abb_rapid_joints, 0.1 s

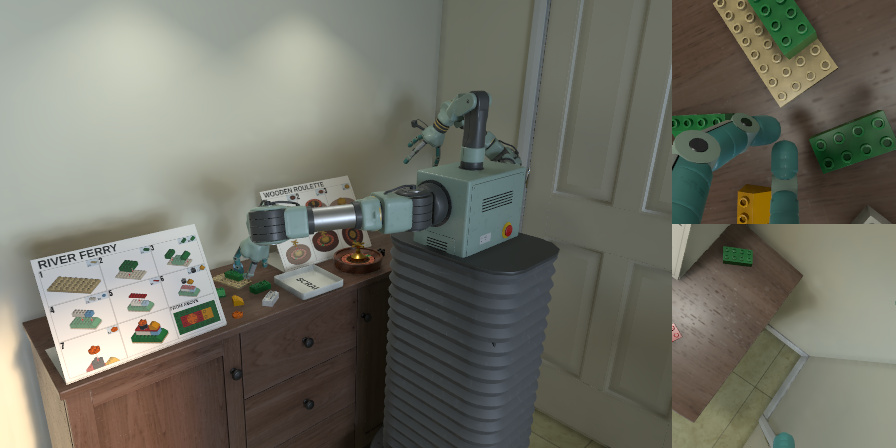R joints 82 63 -41 108 -144 125 -106, 526 -376 344, 57 10 -82, 18 -98 0, 142, tips 0 -82 147, 71 41 147, -71 41 147. L joints 88 69 -103 107 -139 67 -51, 549 417 70, 49 7 -87, 14 -99 0, 55, tips 0 83 147, 10 -5 147, -10 -5 147. Torso joints 333. Base. Camera -763 1183 728, 71 -63 -32, -66 -75 1
T_ROB_R: MoveAbsJ [82.0,62.8,-41.3,107.6,-143.7,124.8,-106.1], vmax, fine, tool0;
T_ROB_R: g_MoveTo 142.1;
T_ROB_R: Set_thumb [0.0,-81.9,146.7];
T_ROB_R: Set_index [70.7,40.8,146.7];
T_ROB_R: Set_middle [-70.8,40.8,146.7];
T_ROB_L: MoveAbsJ [88.3,68.5,-103.0,106.5,-138.8,67.2,-51.2], vmax, fine, tool0;
T_ROB_L: g_MoveTo 54.6;
T_ROB_L: Set_thumb [0.0,83.1,146.6];
T_ROB_L: Set_index [10.1,-5.4,146.6];
T_ROB_L: Set_middle [-10.0,-5.2,147.3];
Set_torso [332.7];
Set_base [0.0,0.0,0.0];

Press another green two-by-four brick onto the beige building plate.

T_ROB_R: MoveAbsJ [82.0,62.7,-41.4,107.3,-143.8,124.7,-106.2], vmax, fine, tool0;
T_ROB_R: Set_middle [-70.7,40.8,146.8];
T_ROB_L: MoveAbsJ [87.5,72.2,-103.4,111.9,-140.1,66.7,-51.7], vmax, fine, tool0;
T_ROB_L: g_MoveTo 54.2;
T_ROB_L: Set_thumb [0.0,82.9,146.7];
T_ROB_L: Set_index [10.6,-6.0,147.4];
T_ROB_L: Set_middle [-8.9,-5.1,146.9];
Set_base [0.1,-0.1,0.0];
